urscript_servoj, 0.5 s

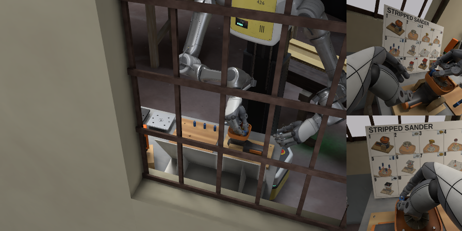R joints 41 5 -65 101 0 -74 103, 553 216 144, 7 59 -80, 100 -9 2, 0, tips 17 40 134, 18 63 135, 7 48 69, -11 46 61. L joints -7 31 19 122 77 -69 29, 494 344 147, 7 -82 -57, -100 -8 0, 27, tips 15 -29 134, 24 -72 136, 6 -72 135, -11 -73 131. Torso joints 812. Base. Camera 1701 728 1358, -59 -45 -67, -58 81 -4
servoj([0.7069, 0.0901, -1.1329, 1.7651, -0.0002, -1.2965, 1.7970]) # right
rq_move(255) # right
set_thumb([0.017, 0.040, 0.134]) # right
set_index([0.018, 0.063, 0.135]) # right
set_middle([0.007, 0.048, 0.069]) # right
set_ring([-0.011, 0.046, 0.061]) # right
servoj([-0.1307, 0.5378, 0.3252, 2.1339, 1.3373, -1.2121, 0.4975]) # left
rq_move(190) # left
set_thumb([0.015, -0.029, 0.134]) # left
set_index([0.024, -0.072, 0.136]) # left
set_middle([0.006, -0.072, 0.135]) # left
set_ring([-0.011, -0.073, 0.131]) # left
set_torso([0.812])
set_base([0.000, 0.000, 0.0000])

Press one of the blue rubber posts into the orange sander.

servoj([0.7089, 0.0892, -1.1309, 1.7713, 0.0024, -1.3045, 1.7946]) # right
rq_move(249) # right
set_thumb([0.017, 0.037, 0.134]) # right
set_index([0.017, 0.065, 0.135]) # right
set_ring([-0.011, 0.045, 0.061]) # right
servoj([-0.1315, 0.5378, 0.3257, 2.1356, 1.3373, -1.2122, 0.4982]) # left
rq_move(189) # left
set_index([0.024, -0.073, 0.135]) # left
set_base([0.000, 0.000, -0.0004])
